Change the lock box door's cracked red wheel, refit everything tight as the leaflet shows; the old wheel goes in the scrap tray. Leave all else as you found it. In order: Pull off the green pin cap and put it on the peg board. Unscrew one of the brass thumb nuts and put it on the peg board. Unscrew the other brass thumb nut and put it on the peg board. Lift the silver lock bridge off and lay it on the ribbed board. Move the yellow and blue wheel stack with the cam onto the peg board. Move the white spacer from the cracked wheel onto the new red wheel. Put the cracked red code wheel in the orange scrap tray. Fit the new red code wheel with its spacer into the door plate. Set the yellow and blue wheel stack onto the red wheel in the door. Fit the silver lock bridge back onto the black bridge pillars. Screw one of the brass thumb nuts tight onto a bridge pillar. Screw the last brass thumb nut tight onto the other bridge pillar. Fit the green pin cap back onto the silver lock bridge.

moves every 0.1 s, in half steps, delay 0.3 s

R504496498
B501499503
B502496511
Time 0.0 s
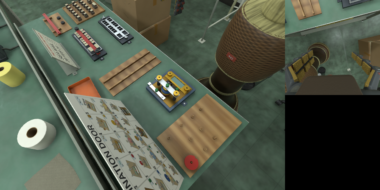C562 R532617447500600500452500588132e601471426

B504491522
B506487533
B508484543
B510480552
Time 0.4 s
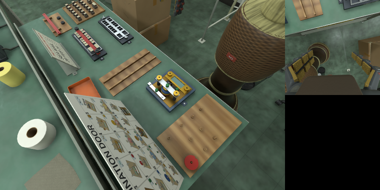C562 R530616443500600500449500586132e599471425

B512477560
B514475567
B515473572
B515472576
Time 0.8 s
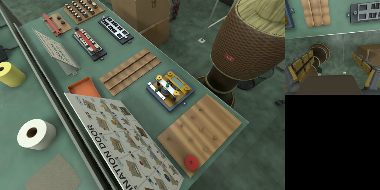C562 R520617431500600500438500579132e593471422

B516471578
B516470578
B516471577
B515472575
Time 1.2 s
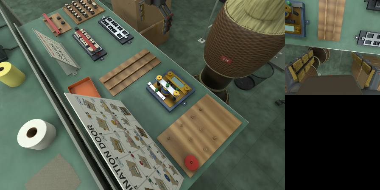C562 R507617403500600501421500561132e578471411

B514474571
B513476565
R504496503 B512478557
B510481549
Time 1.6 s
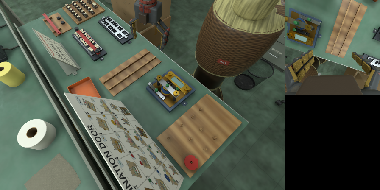C562 R501617375500600501409500541132e569471400

B508485540
B506489530
B503492519
B501496508
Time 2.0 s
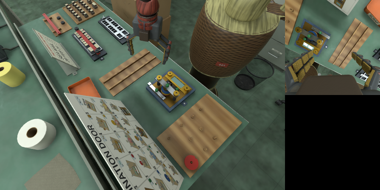C562 R501617356500600501404500527132e565471391

hold
hold
hold
hold
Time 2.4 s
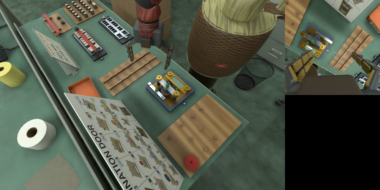C562 R502617352500600500403500523132e564471389

R518500488500514500460
R536500474500528500460
R545502466500534500460
R547504465500536500500
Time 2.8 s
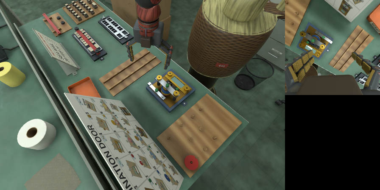C562 R503617351500600500404500527132e564471388

R545508466499536498460
R544510467497536499460
R544516467498538501460
R543522470500536500460
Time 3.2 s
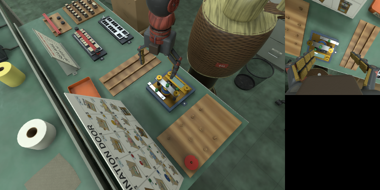C562 R513619343500600501415499552117e568471385

R531526478499530498460
R519528485499522498460
R511520494497512499460
R505510502498504501461
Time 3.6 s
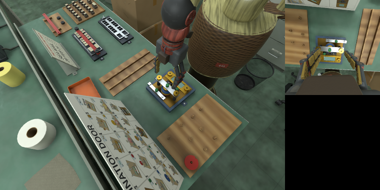C562 R521624337500600501432499573080e569472380

hold
R501496502500500500500
hold
hold
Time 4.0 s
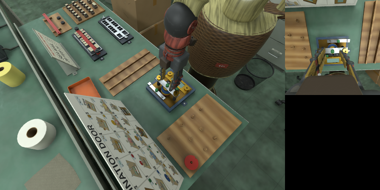C562 R522627336500600500436500577048e568474378

hold
hold
R505496504
R506494503
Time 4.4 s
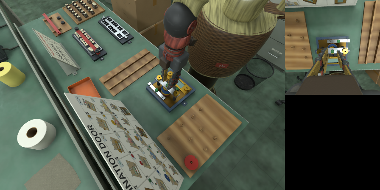C562 R521627336500600500436500577032e568474378

hold
hold
hold
R501504502
R501514502
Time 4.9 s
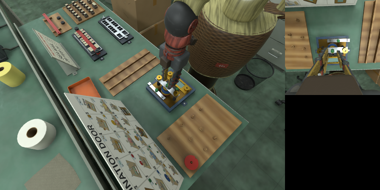C562 R522627336500600500436500577032e568474378

R501522502
R501522502
R503522501
R503518501
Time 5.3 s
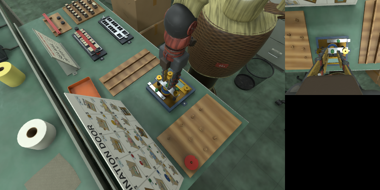C562 R522629336500600500436500577032e567476377

R504510503
R502506504501500502490
R502508504500500500490
R504508503500500500468
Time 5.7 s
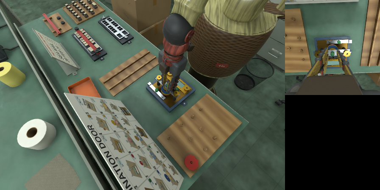C562 R522634336500600500436500577032e565478375

hold
hold
R500508504
hold
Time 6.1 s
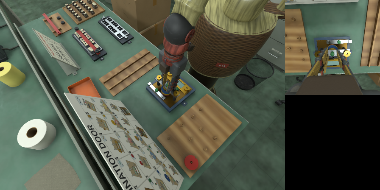C562 R522634336499600500436500577031e565478375

hold
hold
R504500503496500505500
R504496503492500511500
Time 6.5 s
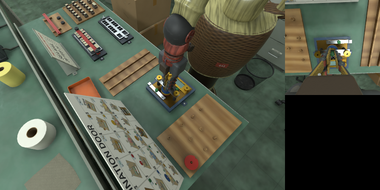C562 R522634336500600500436500577014e565478375

R504494503489500513500
R504496503492500511500
R502494504499500503500
R501492502505500493500
